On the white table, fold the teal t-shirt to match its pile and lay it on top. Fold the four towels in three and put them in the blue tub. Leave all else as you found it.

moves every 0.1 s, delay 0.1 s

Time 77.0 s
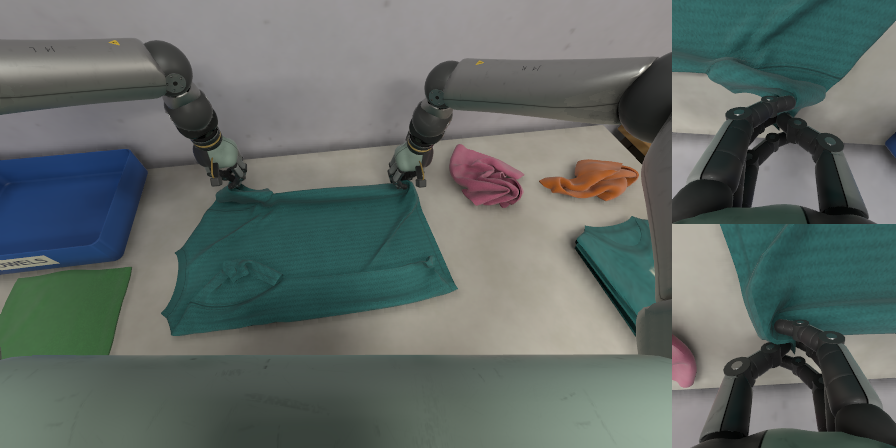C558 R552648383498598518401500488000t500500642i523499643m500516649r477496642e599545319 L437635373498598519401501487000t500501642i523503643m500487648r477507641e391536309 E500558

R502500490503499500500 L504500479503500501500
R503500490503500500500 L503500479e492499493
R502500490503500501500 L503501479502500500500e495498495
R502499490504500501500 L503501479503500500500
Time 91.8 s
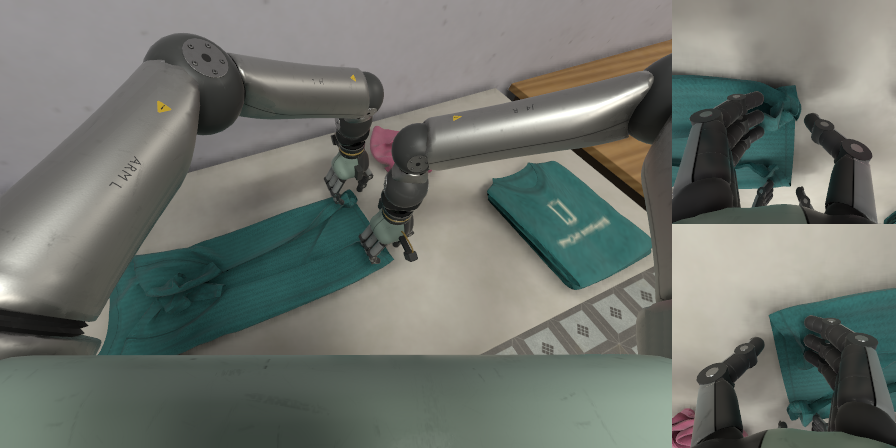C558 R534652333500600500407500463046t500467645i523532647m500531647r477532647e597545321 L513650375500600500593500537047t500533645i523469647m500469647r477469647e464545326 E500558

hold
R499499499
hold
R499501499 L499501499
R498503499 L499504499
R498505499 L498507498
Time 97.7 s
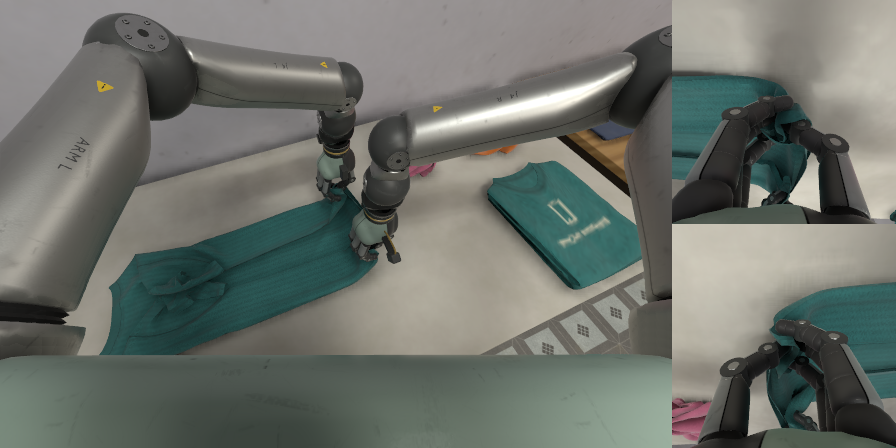C558 R523643328500600501407500463000t500498640i523500642m500514647r477500642e588540323 L503643371500600501593500537000t500503641i523501642m500486647r477498643e450539327 E500558

R486475494 L487475494r500504498
R486475493e486477500 L487475494m500517494r500505499
R486475493i500498500e484471498 L486475493t500485491i500502500
R485475493 L486476493m500518494
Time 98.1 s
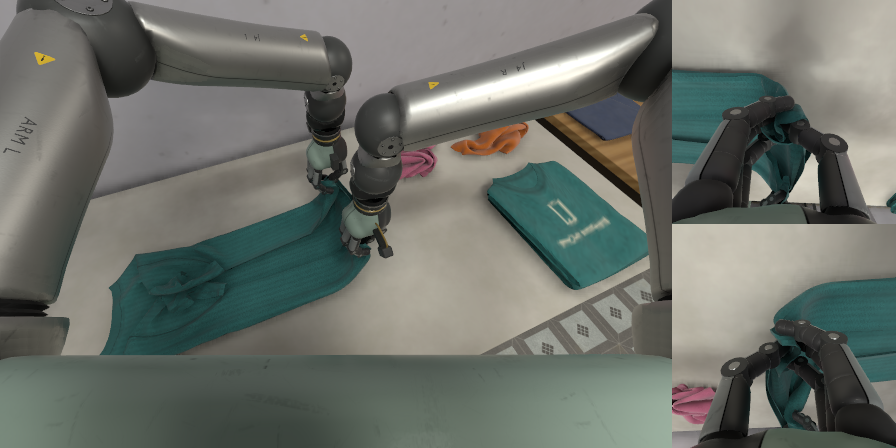C558 R517632326500600501407500463000t500498640i523500642m500515647r477499642e583530323 L498633369500600501593500537000t500503641i523502642m500486647r477499643e442532326 E500558

R485476493t500514492 L486476493
R485476493i500498499m500482493 L485477493i500502499r500504498
R486477493m500481493r500498500e487482497 L486478493t500484491r500504498
R486479493i500498499e484474494 L487478493m500519493
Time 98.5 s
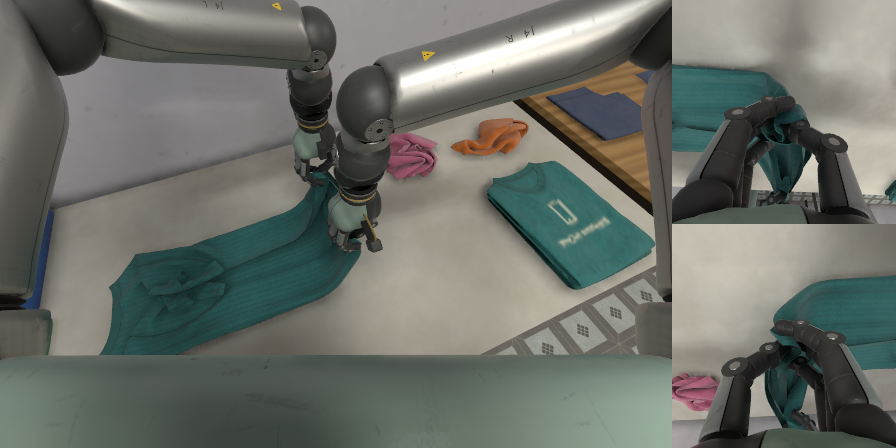C558 R510622323500600501407500463000t500499641i523499642m500515647r477499642e578522322 L492623366500600501593500537000t500503641i523503642m500485648r477499643e434525324 E500558

R486480493i500498499e485478494 L487480493
R488482494t500514491 L488482494r500504498
R489484495499500500500 L489484495
R490485495 L491485496e494487494
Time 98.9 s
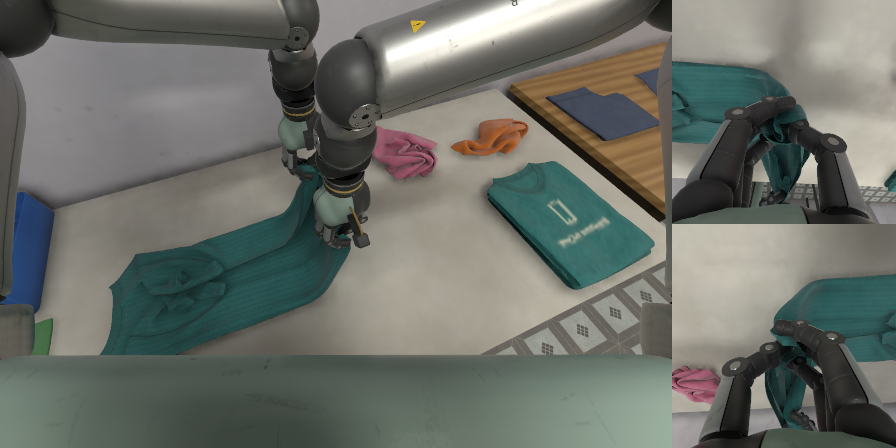C558 R505614321500600500407500463000t500499641i523499642m500515647r477498642e573515320 L486615364500600501593500537000t500503642i523503641m500485648r477500643e429520322 E500558

R492488495m500480493 L493488496e498485494
R496492497 L495492497e500490496
Le501497499
R500499499t500515491 Lr500504498
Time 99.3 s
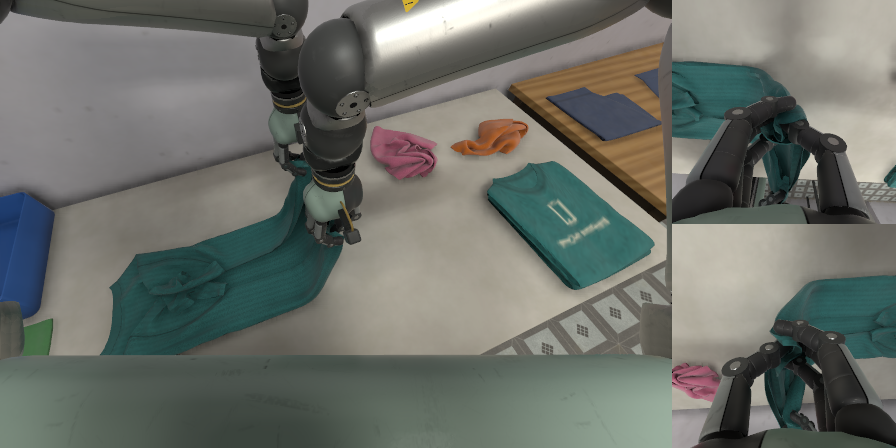C558 R503611321500600500407500463000t500499641i523498642m500515648r477498642e572513320 L484612363500600500593500537000t500502642i523503641m500485648r477500643e428516320 E500558

Ri500498499r500498499
hold
L500499498
hold
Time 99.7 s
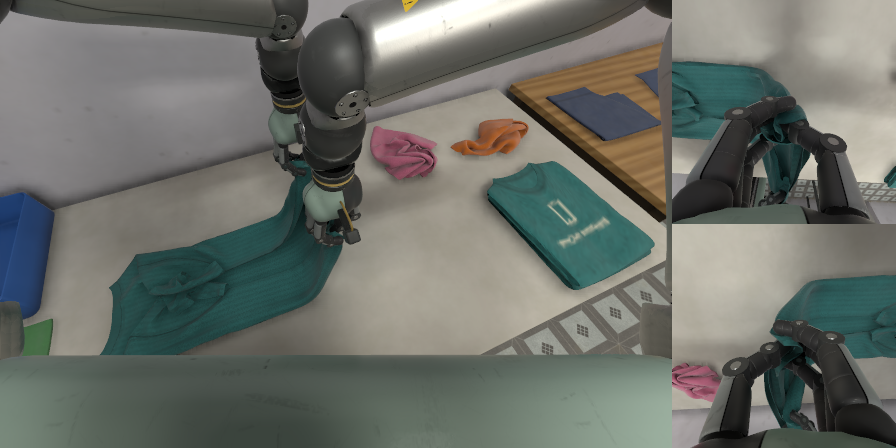C558 R503611320500600500407500463000t500499641i523498641m500515648r477497642e571513319 L484612363500600500593500537000t500502642i523503641m500485648r477500643e428516320 E500558

hold
Rm500479492
hold
B499502500
B497508500
Li500501500 B492519499
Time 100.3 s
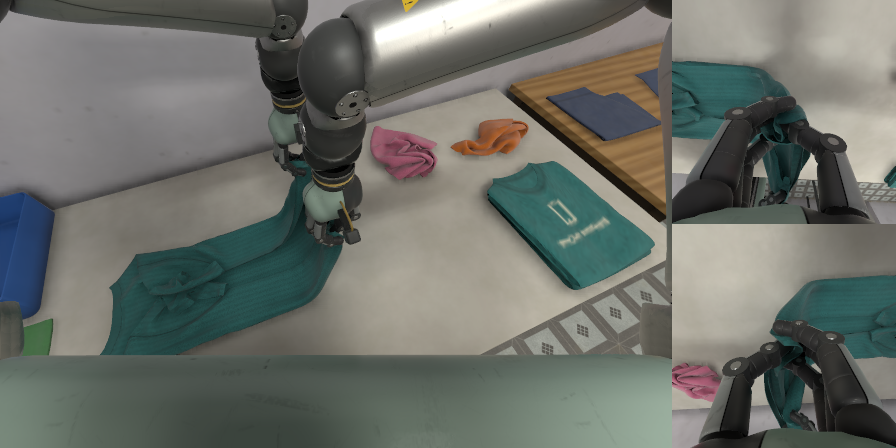C558 R502611320500600500407500463000t500499641i523497641m500515648r477497641e570513319 L484612363500600500593500537000t500502642i523503641m500485648r477500643e426516319 E500558

B487530499
Lt500484490r500504498 B483541499
B481548499
B478555498
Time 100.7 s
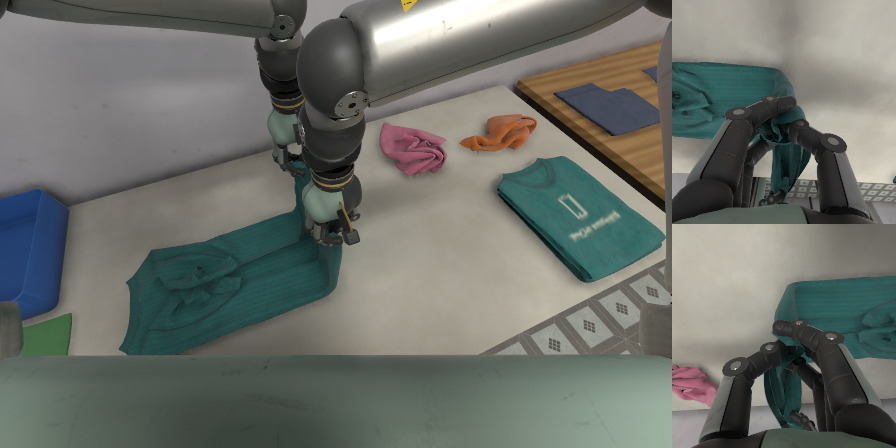C558 R502611320500600500407500463000t500499641i523497641m500515648r477497641e567513318 L483612363500600500593500537000t500502642i523504642m500485648r477500643e423516318 E500558

R500500500 B476558498
B475559498
B476558499
B477556499
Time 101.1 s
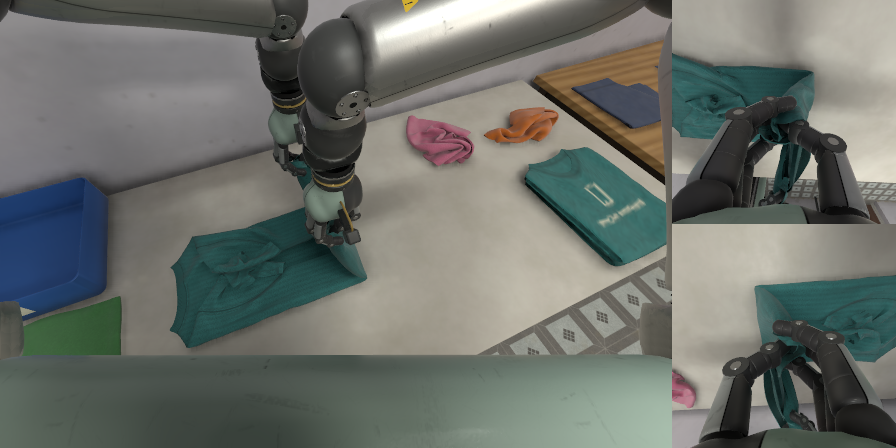C558 R503611320500600500407500463000t500499641i523497641m500515648r477496641e569513318 L484612363500600500593500537000t500502642i523504642m500485648r477500643e425516318 E500558

B479552499
B482544499
B486535499
B490525499
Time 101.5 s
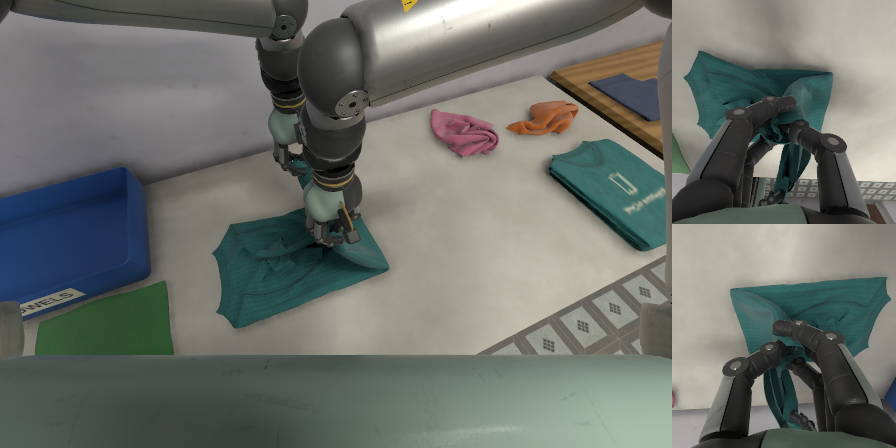C558 R503611321500600500407500463000t500499641i523497641m500515648r477496641e572513319 L485612364500600500593499537000t500502642i523504642m500485648r477500643e428516320 E500558

B494514499
hold
hold
hold
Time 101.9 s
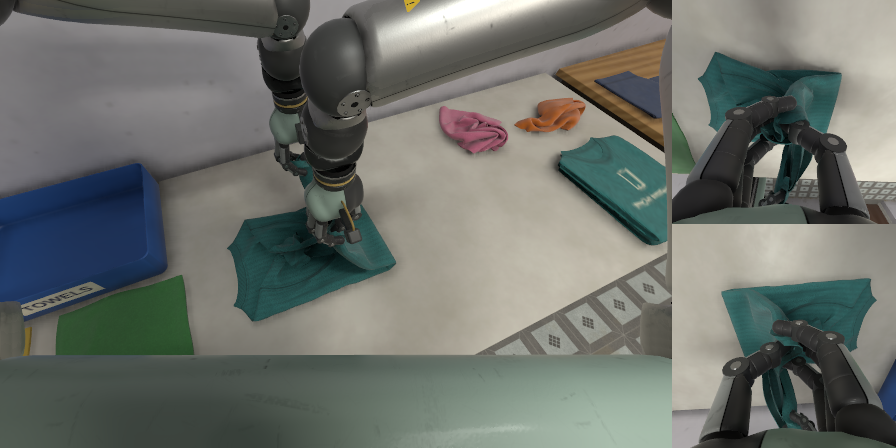C558 R503611321500600500407500463000t500499641i523497641m500515648r477496641e573513320 L485612364500600500593500537000t500502642i523504642m500485648r477500643e429516320 E500558

hold
hold
hold
hold
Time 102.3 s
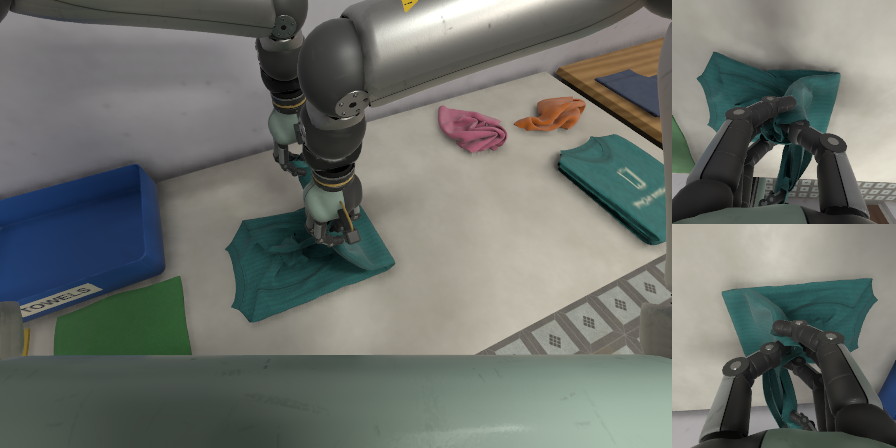C558 R503611320500600500407500463000t500499641i523497641m500515648r477496641e572513319 L484612363500600500593500537000t500502642i523504642m500485648r477500643e428516320 E500558

hold
hold
hold
hold
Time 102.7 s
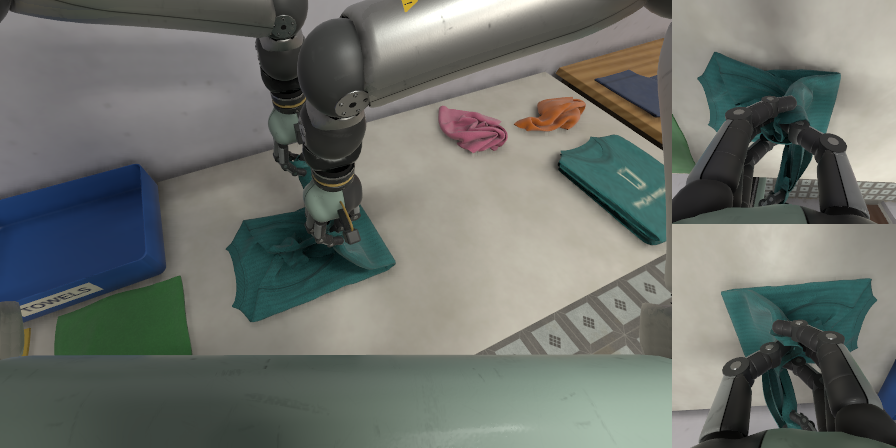C558 R503611320500600500407500463000t500499641i523497641m500515648r477496641e571513319 L484612363500600500593500537000t500502642i523504642m500485648r477500643e427516320 E500558

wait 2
R500500498 L499500498
R496503497 L496503497
R491506494500500499500 L492506496500500499500
R487509493 L488508495
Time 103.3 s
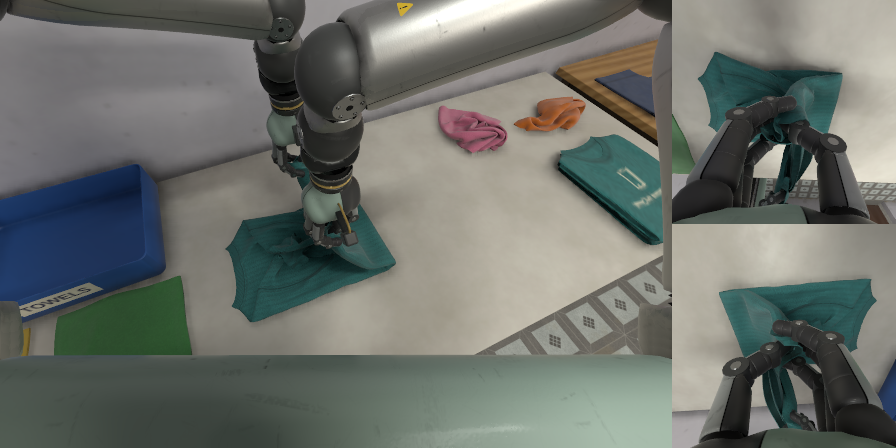C558 R500613319500600500407500463000t500499641i523497641m500515648r477496641e568514320 L482613363500600500593500537000t500502642i523504642m500485648r477500643e425517320 E500558

R485511492501500499500 L485510494501500499500
R484512491 L485512493501500499500
R483513491501500499500 L484512493
R483515490 L483513492500500499500
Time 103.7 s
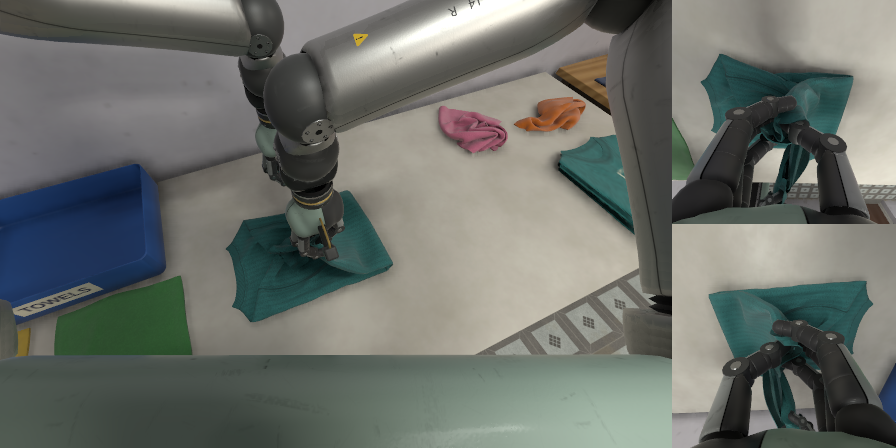C558 R494618316502600501407502463000t500499641i523497641m500515648r477496641e559517322 L476618360502600501593498537000t500502642i523504642m500485648r477500643e418519319 E500558

R482516490 L483515492
R481516489501499499500 L482517492501499499500
R481517489 L482517492
R481518489 L481517492500500499500
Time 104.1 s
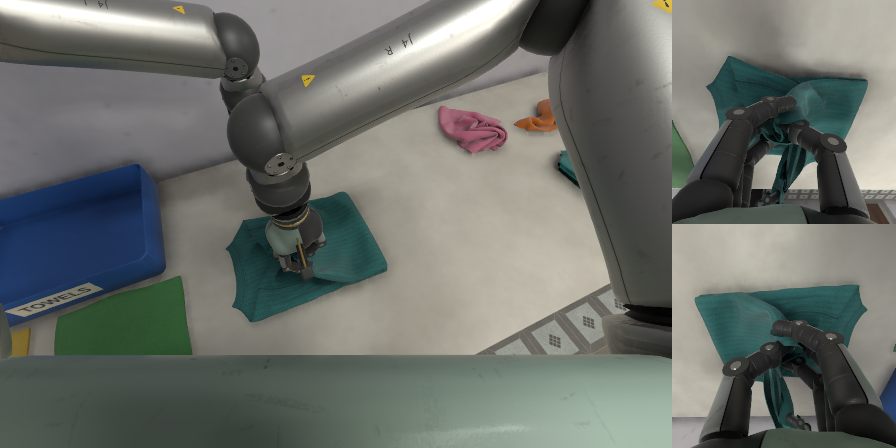C558 R485626312504600501408504462000t500499641i523497641m500515648r477496641e548523323 L468626357503600502592497538000t500502642i523504642m500485648r477500643e410523317 E500558

R481519489500500500500 L482517492500500499500
R481519490500500499500i500499500e473512497 L483518492
R481519490e472512495 L482518492501500499500
R482519490501500500500 L482518492
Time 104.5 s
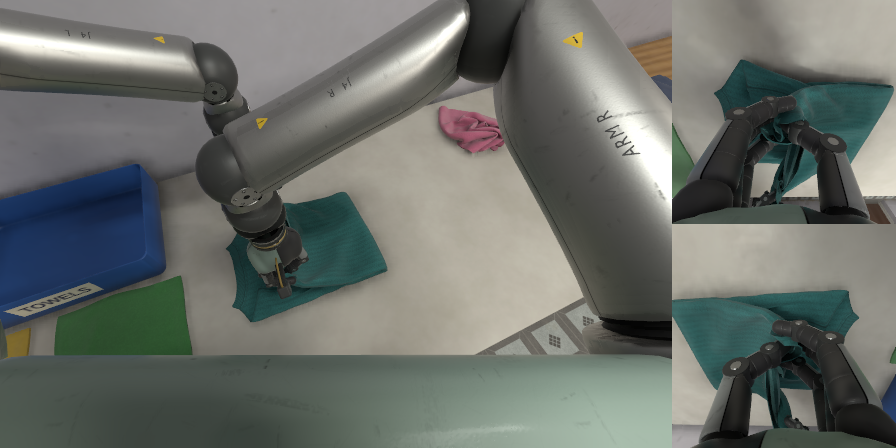C558 R477634308505600501408505462000t500499641i523497641m500515648r477496641e536528321 L459634355505600502592495538000t500502642i523504642m500485648r477500643e402528314 E500558

R483519489501500500500 L483518492
R483519490 L485518493501500499500
R484518491501500499500 L486517493
R485518492t500515491 L486516493
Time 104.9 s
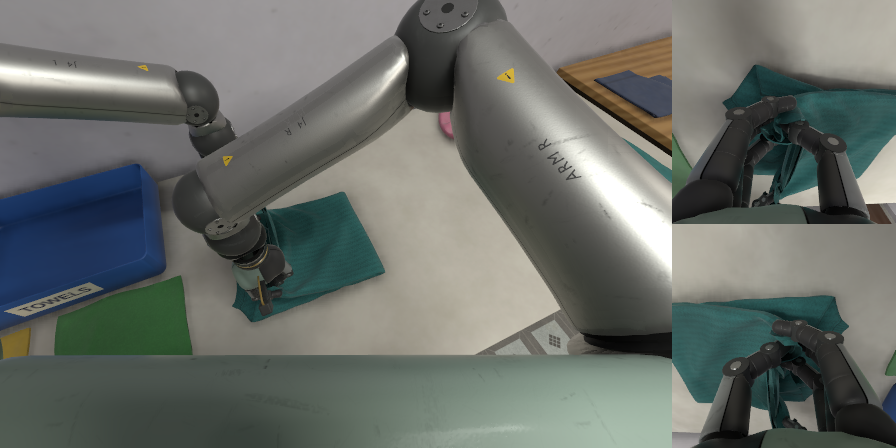C558 R469643305506600502408507462000t500499641i523497641m500515648r477496641e526535319 L452643352506600503592494538000t500502642i523504642m500485648r477500643e396533312 E500558

R486517492i500499500 L487515494500499499500e487516494
R488515493e490530498 L488515494e487518494
R489514494501500500500e496548502 L489514495501500499500e495510497
R491513494501500499500e498554500 L492512495e493509496
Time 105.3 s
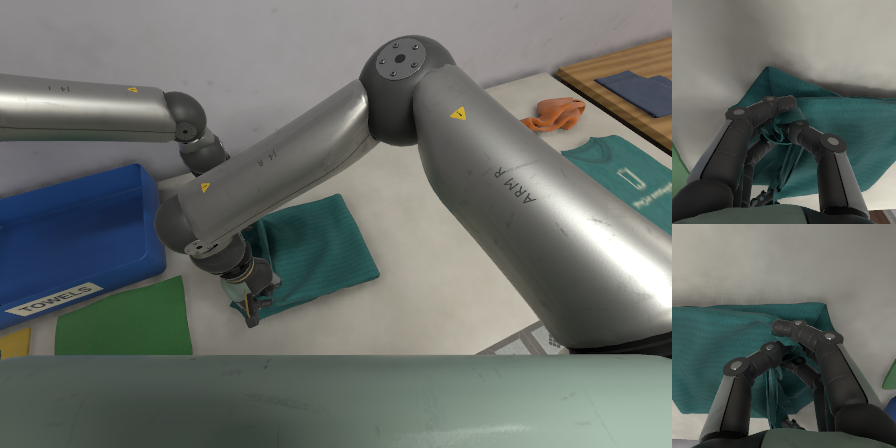C558 R463650302507600503408508462000t500499641i523497642m500516648r477496641e522548318 L447650350507600503592492538000t500502642i523504642m500485648r477500643e392538309 E500558

R493511495e498549496 L494509496
R496506496e498531496 L496505497
hold
hold
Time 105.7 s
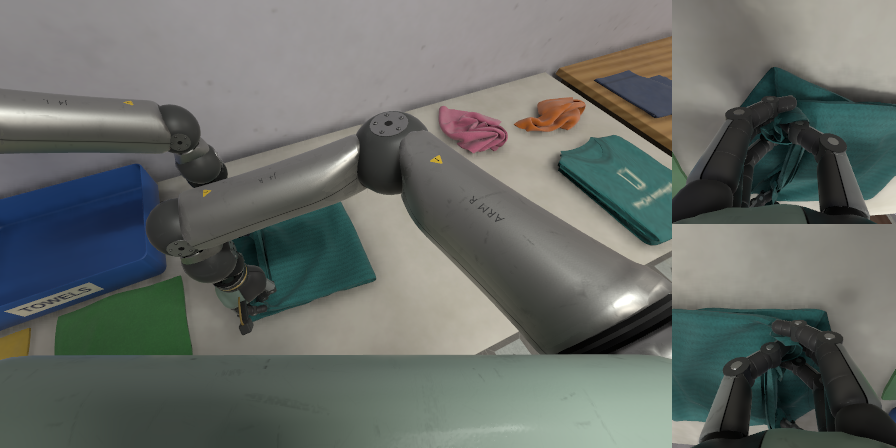C558 R461654301508600503408509462000t500499641i523497642m500516648r477496641e521562317 L445652349508600503592492538000t500502642i523504642m500485648r477500643e390540308 E500558

L501499499
hold
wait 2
R502499499
L502499499 B500501500
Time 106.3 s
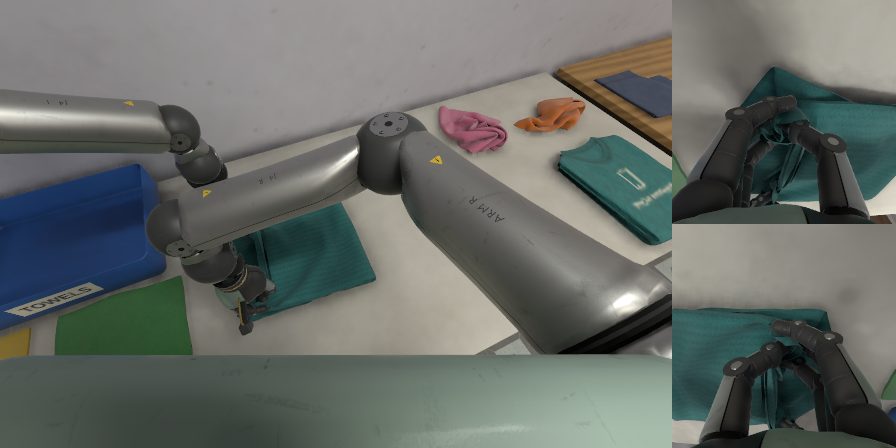C558 R461654301508600504408509462000t500499641i523497642m500516648r477496641e521562317 L445653349508600503592492538000t500502642i523504642m500485648r477500643e390540308 E500558

R504499500 L504499500 B499503500
R505500501 L505499501 B498504500
R505500501 L505499501 B498505500
R507499501 L507499501 B497506500
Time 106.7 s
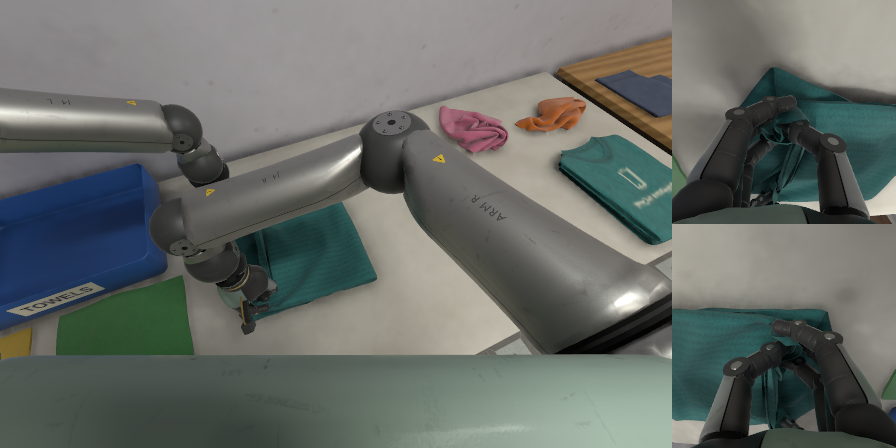C558 R462654302508600504408509462000t500499641i523497642m500516648r477496641e522562318 L446652350508600503592492538000t500502642i523504642m500485648r477500643e390540309 E500558

R509499503 L509499503 B497508500
R510499503 L510499503 B496509500
R510500503 L510499503 B496510500
R511500504 L511499503 B495511500
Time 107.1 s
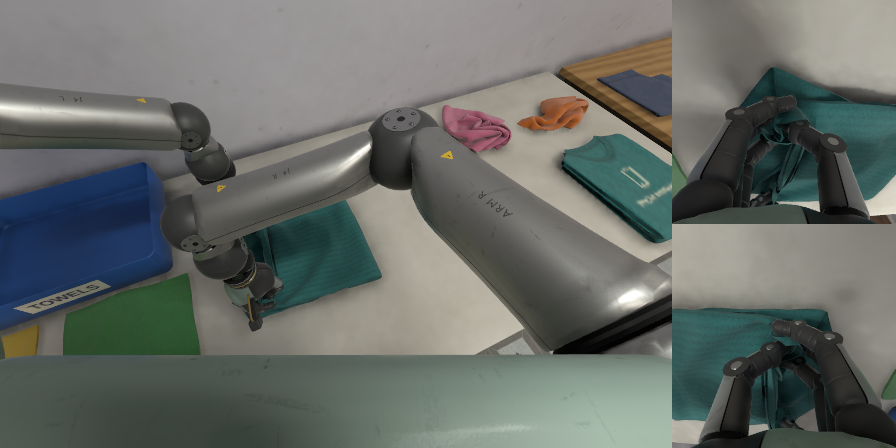C558 R466654303508600503408508462000t500499641i523497642m500516648r477496641e526562319 L449653351508600503592492538000t500502642i523504642m500485648r477500643e393541311 E500558

R513499504 L512499504 B495511500
R514499504 L513499504 B495512500
R514499504 L514499505 B495513500
R514500505 L515499506 B494514500
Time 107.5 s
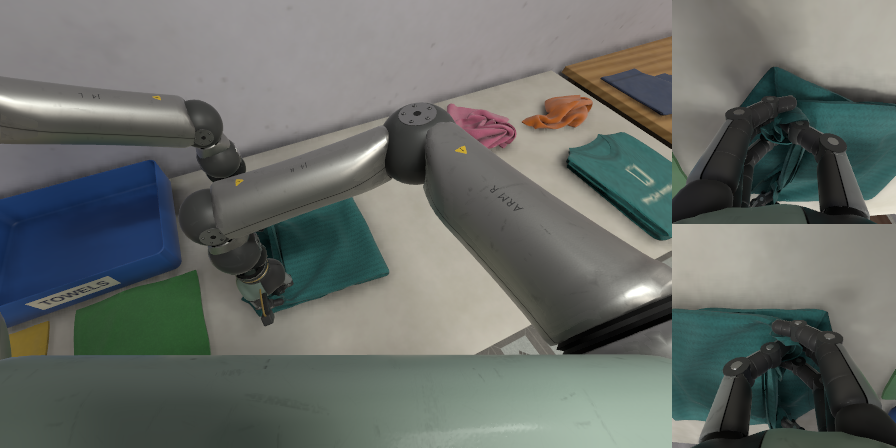C558 R471653305508600504408508462000t500499641i523497642m500516648r477496641e531561322 L454652353508600503592492538000t500502642i523504642m500485648r477500643e397541314 E500558

R515500505 L515499506 B494515500
R516499505 L515499505 B494515500
R516499505 L515499505 B494515500
R516500506 L516499505 B493515500
